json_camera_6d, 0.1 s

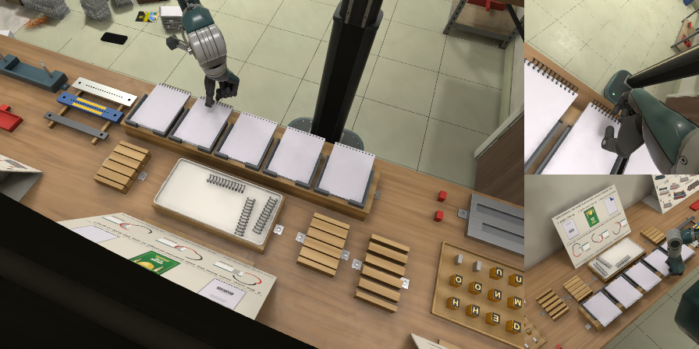R -133 -199 973, -17 79 60, 35 -52 78, 12, tips 17 28 106, 17 67 108, 6 43 74, -10 41 66, -22 39 59. Base. Camera 817, 1 -49 -87
{"arm": {"position": [-0.133, -0.199, 0.973], "rotation": [-0.923, -0.338, 0.184, 0.346, -0.519, 0.782], "gripper": 0.012, "thumb": [0.017, 0.028, 0.106], "index": [0.017, 0.067, 0.108], "middle": [0.006, 0.043, 0.074], "ring": [-0.010, 0.041, 0.066], "little": [-0.022, 0.039, 0.059]}, "base": [0.000, 0.000, 0.000]}

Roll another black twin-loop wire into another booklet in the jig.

{"arm": {"position": [-0.133, -0.203, 0.967], "rotation": [-0.920, -0.344, 0.189, 0.353, -0.517, 0.780], "gripper": 0.013, "thumb": [0.017, 0.028, 0.106], "index": [0.017, 0.067, 0.108], "middle": [0.006, 0.044, 0.074], "ring": [-0.010, 0.041, 0.065], "little": [-0.021, 0.039, 0.059]}, "base": [0.000, 0.000, 0.000]}
